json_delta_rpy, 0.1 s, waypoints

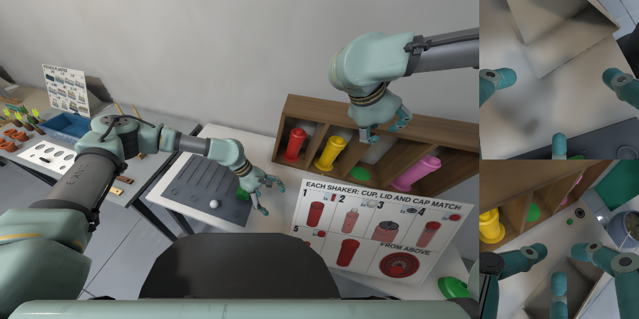R 450 -378 1175, 12 -70 -71, -99 -15 -1, 30, tips 0 -23 147, 20 11 147, -20 11 147. L 388 -105 915, -23 -57 -79, -96 28 8, 98, tips 0 57 146, 49 -28 147, -49 -28 146. Base. Head 0 48. Camera 105 -1 1443, 67 0 -75, 0 -100 0

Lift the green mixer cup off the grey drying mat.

{"right": {"position": {"x": 0.2, "y": 0.7, "z": 0.2}, "rotation": {"roll": -0.4, "pitch": 0.1, "yaw": 0.0}, "thumb": {"thumb_x": 0.0, "thumb_y": 0.5, "thumb_z": -0.3}, "index": {"index_x": 0.1, "index_y": -0.7, "index_z": 0.0}, "middle": {"middle_x": 0.1, "middle_y": 0.0, "middle_z": 0.0}}, "left": {"position": {"x": 20.0, "y": 30.0, "z": -10.0}, "rotation": {"roll": 18.6, "pitch": -6.5, "yaw": -4.8}, "thumb": {"thumb_x": 0.0, "thumb_y": 0.5, "thumb_z": 0.1}, "index": {"index_x": -0.1, "index_y": -0.4, "index_z": -0.1}, "middle": {"middle_x": 0.0, "middle_y": -0.2, "middle_z": 0.0}}, "head": {"pan": 0.1, "tilt": 0.0}}
